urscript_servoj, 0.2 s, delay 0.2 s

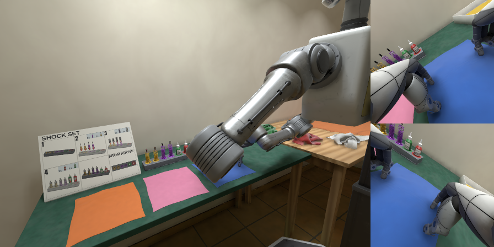R joints 35 2 -86 97 -5 -95 99, 416 169 16, 2 9 -100, 100 -1 2, 30, tips 12 13 134, 16 72 136, 7 47 80, -11 44 71. L joints -8 64 -43 125 1 -47 72, 417 341 16, 1 -9 -100, -100 1 -1, 32, tips 12 -12 134, 17 -74 136, 7 -47 80, -11 -43 71. Torso joints 795. Base. Camera -237 790 482, 87 -43 -25, -46 -89 -6
servoj([0.6054, 0.0351, -1.5096, 1.6932, -0.0884, -1.6520, 1.7259]) # right
rq_move(180) # right
set_thumb([0.012, 0.013, 0.134]) # right
set_index([0.016, 0.072, 0.136]) # right
set_middle([0.007, 0.047, 0.080]) # right
set_ring([-0.011, 0.044, 0.071]) # right
servoj([-0.1427, 1.1218, -0.7474, 2.1772, 0.0144, -0.8138, 1.2496]) # left
rq_move(176) # left
set_thumb([0.012, -0.012, 0.134]) # left
set_index([0.017, -0.074, 0.136]) # left
set_middle([0.007, -0.047, 0.080]) # left
set_ring([-0.011, -0.043, 0.071]) # left
set_torso([0.795])
set_base([0.000, 0.000, 0.0000])

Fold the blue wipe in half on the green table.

servoj([0.6038, 0.0345, -1.5139, 1.6869, -0.0912, -1.6485, 1.7288]) # right
rq_move(255) # right
set_thumb([0.017, 0.054, 0.124]) # right
set_index([0.022, 0.037, 0.121]) # right
set_middle([0.007, 0.047, 0.075]) # right
set_ring([-0.011, 0.044, 0.068]) # right
servoj([-0.1486, 1.1162, -0.7450, 2.1715, 0.0052, -0.8069, 1.2516]) # left
rq_move(183) # left
set_thumb([0.013, -0.011, 0.134]) # left
set_index([0.016, -0.066, 0.136]) # left
set_ring([-0.011, -0.043, 0.072]) # left
set_base([0.000, 0.000, 0.0002])
